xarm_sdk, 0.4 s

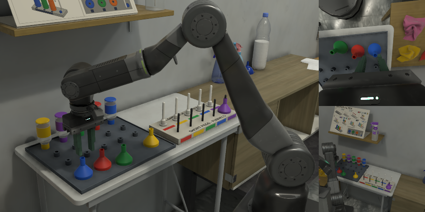R 584 240 96, 0 0 -100, 18 98 0, 33. Base. Camera -124 902 641, 51 -76 -39, -82 -57 2
arm.set_servo_cartesian([583.6, 240.0, 96.4, -179.8, 0.2, 169.3])
arm.set_gripper_position(256)
base.move(0.0, 0.0, 0.0)

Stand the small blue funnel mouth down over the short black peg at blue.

arm.set_servo_cartesian([586.5, 252.8, 90.0, -180.1, 0.2, 169.4])
base.move(0.2, 0.0, 0.0)
